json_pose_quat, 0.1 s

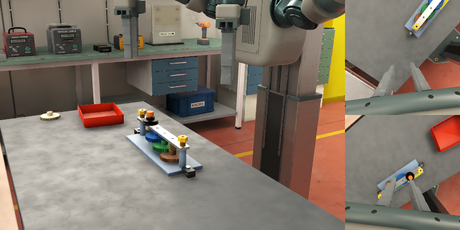R 541 -10 1118, 0 0 -100, -68 -73 0, 37. L 441 357 1104, -1 1 -100, -68 -73 0, 43. Base. Camera 958 1064 1286, -44 -84 -30, -89 46 0
{"right": {"position": [0.541, -0.010, 1.118], "rotation": [0.002, 0.931, -0.366, -0.001], "gripper": 0.037}, "left": {"position": [0.441, 0.357, 1.104], "rotation": [0.002, -0.931, 0.364, 0.004], "gripper": 0.043}, "base": [0.000, 0.000, 0.000]}

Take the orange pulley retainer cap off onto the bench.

{"right": {"position": [0.524, -0.012, 1.092], "rotation": [0.000, 0.888, -0.459, -0.001]}, "left": {"position": [0.449, 0.316, 1.069], "rotation": [0.001, -0.886, 0.464, -0.001]}}
